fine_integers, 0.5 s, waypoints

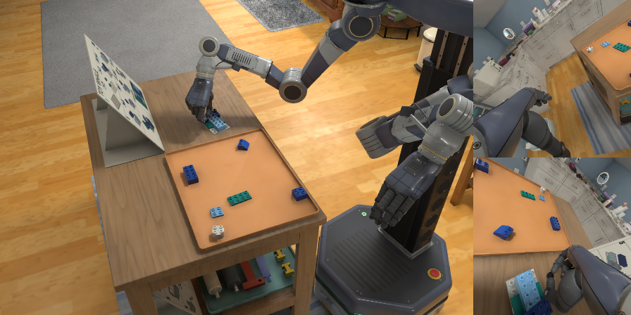R 489 -455 52, -2 -4 -100, 80 60 -4, 4, tips 18 33 107, 18 58 108, 6 45 63, -10 43 56, -22 42 51. L 382 238 180, 0 0 -100, -100 0 0, 96, tips 15 12 123, 21 -106 124, 4 -106 125, -13 -107 122, -28 -104 102. Camera 1009 638 920, -38 -65 -65, -84 53 -5
48935,-45469,5209,13942,28130,-707,374,1805,3314,10654,1820,5847,10822,620,4528,6251,-1004,4256,5572,-2187,4177,5053,38165,23779,18026,22194,-22215,31,9600,1507,1200,12308,2111,-10567,12423,401,-10620,12530,-1254,-10690,12154,-2814,-10437,10222

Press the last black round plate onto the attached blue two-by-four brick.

47555,-51273,3343,11858,29017,-892,0,1870,4086,10275,2031,5177,10436,622,4530,6242,-1052,4207,5633,-2149,4177,5049,38163,23766,18031,22189,-22209,36,9600,1502,1199,12308,2112,-10567,12423,401,-10620,12530,-1256,-10690,12154,-2816,-10436,10223
